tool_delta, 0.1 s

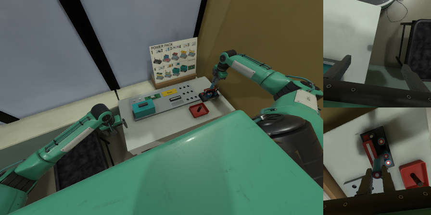R 405 584 620, 1 100 0, 16 0 -99, 20. L -284 649 260, 0 100 0, -91 0 -41, 110. Base. Camera 1494, 0 83 55, 100 0 0

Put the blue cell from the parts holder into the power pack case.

R523521511500499484480 L500500500500500500500 B500500500
